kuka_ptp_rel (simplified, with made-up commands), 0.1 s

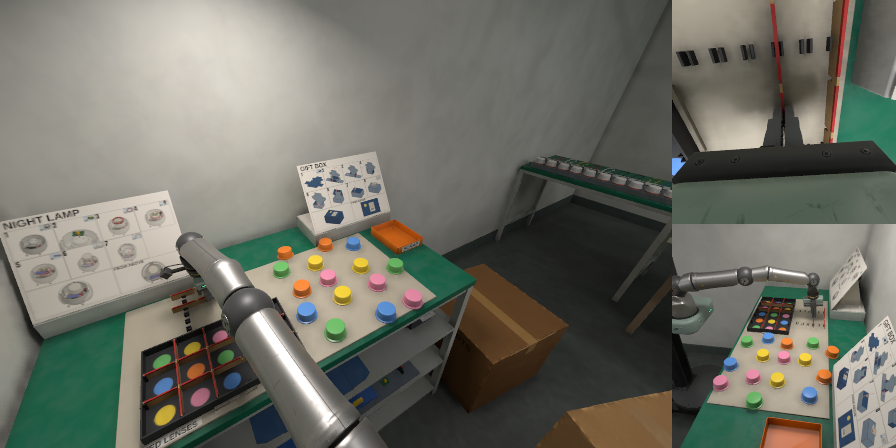R joints -8 76 9 24 -10 74 -77, 792 126 31, 11 0 -99, 99 -1 11, 2. Torso joints 473. Base. Camera 9 103 708, 73 -45 -52, -52 -85 0

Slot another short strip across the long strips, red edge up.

PTP_REL {A1 0.02, A2 -0.08, A3 0.00, A4 0.16, A5 0.00, A6 -0.08, A7 0.01}
GRIP(0.0)
